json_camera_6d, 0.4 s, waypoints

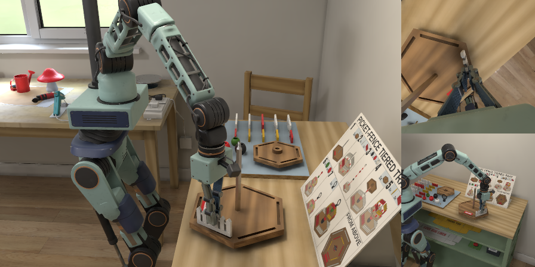R 34 210 1051, 4 91 40, -62 34 -71, 6. Base. Camera 701, -2 -91 -41
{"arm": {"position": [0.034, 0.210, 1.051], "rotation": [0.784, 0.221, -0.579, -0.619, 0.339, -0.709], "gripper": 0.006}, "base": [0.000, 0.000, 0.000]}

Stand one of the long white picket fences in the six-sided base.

{"arm": {"position": [0.033, 0.215, 1.055], "rotation": [0.785, 0.234, -0.574, -0.619, 0.339, -0.708], "gripper": 0.000}, "base": [0.000, 0.000, -0.001]}
